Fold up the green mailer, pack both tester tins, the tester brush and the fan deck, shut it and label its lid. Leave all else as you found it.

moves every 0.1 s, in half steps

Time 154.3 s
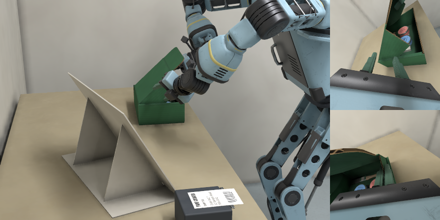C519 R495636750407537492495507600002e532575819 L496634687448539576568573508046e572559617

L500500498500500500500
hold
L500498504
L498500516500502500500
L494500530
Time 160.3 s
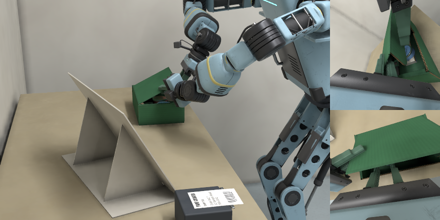C519 R510642714445583493488500599030e531572791 L497636702447520582541591505007e570575619

R516506504500502500500 L516526502499502526500
R514504504501502492500e498496500 L514524502497502524500
R509494505502502486500 L510520501498502518500
R506472515502500484500 L508514501501502510500
R499456522502500482500
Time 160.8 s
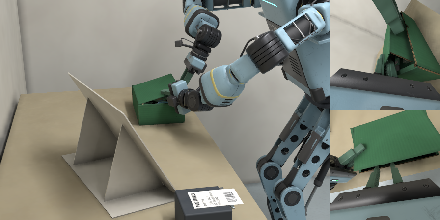C519 R515641716453588494488500599030e531571793 L498640703444513582526597503007e573584619

R481460526503502476500
R465474526503502472507
R455488523504500470500 L504506500500502502500
R455500519503500474507
R472514513502500482500 L502506500
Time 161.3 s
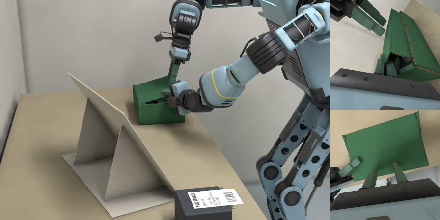C519 R505636722477597497489500599044e530569799 L499640703445512582524597502007e573584619

R489520507501500492500
R498512502500500498500
R498504500
hold
R500500500
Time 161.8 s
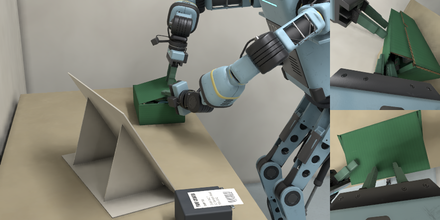C519 R504638722479598498488500599044e530571799 L499640703445512582524597502007e573584619

L502504498502500500512
hold
hold
hold
L504504497
L514500482
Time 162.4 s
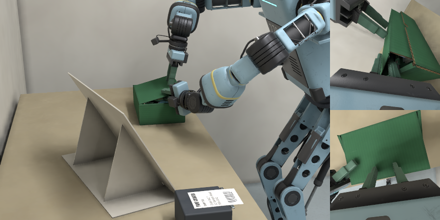C519 R504638722479598497488500599044e530571799 L499640702445511583523597503018e573585619

L527496461
L538492438
R500504500 L541488431500494498500
R502514500e500500498 L529482441500476500500
R506524501 L520482456500460500500
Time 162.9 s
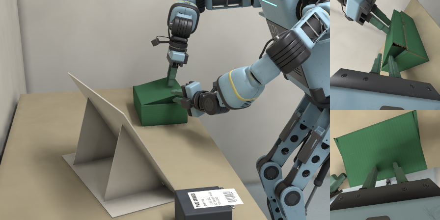C519 R505639723479598498489500599044e530571799 L508637688435511575523597506019e585582608

R506526501 L515482464500456500500e589546465
R504526500 L512482465500460500500e577546477
R502522500 L512484467500462500500e558532485
R502524500 L510486469500464502500
R502526500 L507488473500468502500
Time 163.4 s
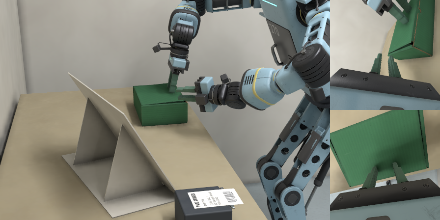C519 R506645723479598498489500599044e531574798 L511632679413511548520597514019e603590602

R502522500 L504492480500476500500
L503498490
L500500496
hold
hold
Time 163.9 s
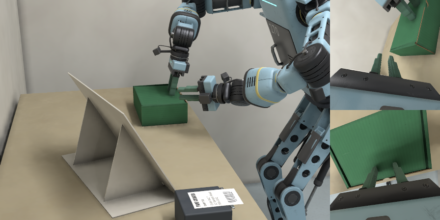C519 R506647723479598497489500599044e531575798 L511632677410511541519597515019e604590602

R500474500 L502498482498498500500
R497448506500498500500 L507496459496496498500
R473442537500484504500 L513494425497494496500
R450460574499468508492e502468583 L517494397497492496503
R436470595499462510500e508472600 L519496383495490495500
